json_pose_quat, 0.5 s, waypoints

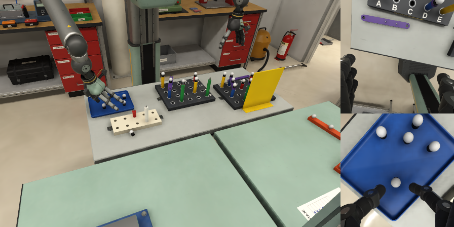R 418 -467 903, -15 23 -96, 78 62 3, 37, tips 0 -28 145, 23 100 131, 0 27 147, -23 98 133. L 414 317 1053, 0 0 -100, 0 -100 0, 126, tips 0 76 145, 23 -74 147, 0 -74 147, -23 -74 147. Base. Camera 1276 -611 1540, -64 40 -65, 50 87 4
{"right": {"position": [0.418, -0.467, 0.903], "rotation": [0.118, -0.429, -0.893, -0.072], "gripper": 0.037, "thumb": [0.000, -0.028, 0.145], "index": [0.023, 0.100, 0.131], "middle": [0.000, 0.027, 0.147], "ring": [-0.023, 0.098, 0.133]}, "left": {"position": [0.414, 0.317, 1.053], "rotation": [0.001, 1.000, 0.000, -0.001], "gripper": 0.126, "thumb": [0.000, 0.076, 0.145], "index": [0.023, -0.074, 0.147], "middle": [0.000, -0.074, 0.147], "ring": [-0.023, -0.074, 0.147]}, "base": [0.000, 0.000, 0.000]}

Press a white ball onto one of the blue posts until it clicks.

{"right": {"position": [0.417, -0.465, 0.908], "rotation": [-0.007, -0.412, -0.911, -0.036], "gripper": 0.038, "thumb": [0.000, -0.029, 0.145], "index": [0.023, 0.103, 0.128], "middle": [0.000, 0.026, 0.147], "ring": [-0.023, 0.103, 0.129]}}
